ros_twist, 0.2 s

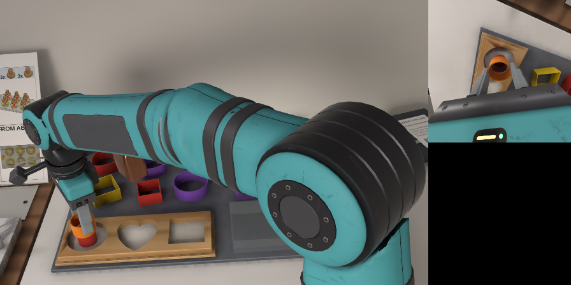R 589 407 73, 0 0 -100, 91 41 0, 44. Camera -168 233 734, 82 -10 -57, -16 -99 -6

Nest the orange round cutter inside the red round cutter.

twist: {linear: {x: 0.002, y: -0.004, z: -0.080}, angular: {x: 0.00, y: 0.00, z: 0.00}}
gripper: {position: 0.035}
